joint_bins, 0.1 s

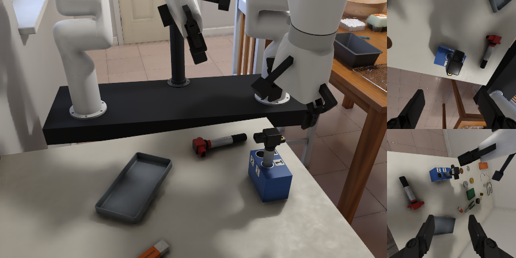R joints 3 -35 44 141 6 24 -42, 399 9 279, 67 24 -70, 74 -13 66, 60. L joints 24 18 -10 85 6 85 -52, 569 173 214, -15 -1 -99, -90 -42 14, 89. Camera 1133 -90 575, -82 10 -57, 12 99 -1

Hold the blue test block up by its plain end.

112 122 149 134 137 106 160 172 128 142 124 112 132 133 161 255
